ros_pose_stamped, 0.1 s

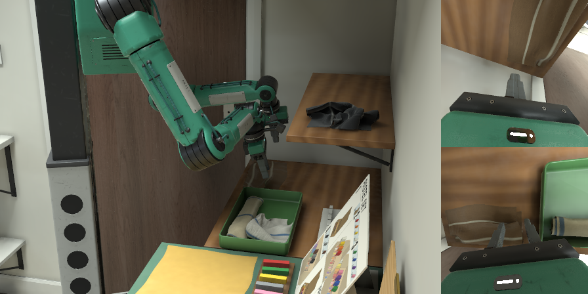R 490 0 875, 29 4 -96, -23 -97 -11, 44. L 571 213 906, 22 22 -95, -95 28 -15, 0. Base. Camera 113 -1744 1629, 12 93 -35, 99 -13 -1
right_pose: {position: {x: 0.4898, y: 0.0004, z: 0.8748}, orientation: {x: -0.981, y: 0.124, z: -0.144, w: 0.037}}
right_gripper: {position: 0.0437}
left_pose: {position: {x: 0.5710, y: 0.2127, z: 0.9059}, orientation: {x: -0.600, y: 0.784, z: 0.022, w: 0.156}}
left_gripper: {position: 0.0000}
base: {forward: 0.0000, left: 0.0000, turn_left: 0.000}

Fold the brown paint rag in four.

right_pose: {position: {x: 0.4899, y: 0.0001, z: 0.8746}, orientation: {x: -0.981, y: 0.124, z: -0.144, w: 0.037}}
left_pose: {position: {x: 0.5653, y: 0.2058, z: 0.9401}, orientation: {x: -0.623, y: 0.767, z: -0.025, w: 0.151}}
left_gripper: {position: 0.0038}
base: {forward: 0.0000, left: 0.0001, turn_left: 0.000}
